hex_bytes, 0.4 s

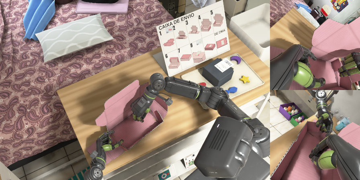R -36 1270 733, -4 100 -1, -78 -4 -62, 0, tips 14 45 122, 23 48 124, 6 48 124, -11 43 56, -22 42 51. L -159 1280 647, 77 20 61, 64 -18 -75, 38, tips 17 -9 125, 18 -79 126, 6 -43 73, -10 -40 65, -21 -40 58. Base. Camera 1347, -4 81 58, 100 5 0

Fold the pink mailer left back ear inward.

7B78258B8800800800FFF8008008008008008008008008008008008008008008008237F37F181580783391A800800800800800800800800800800800800800800800800800800
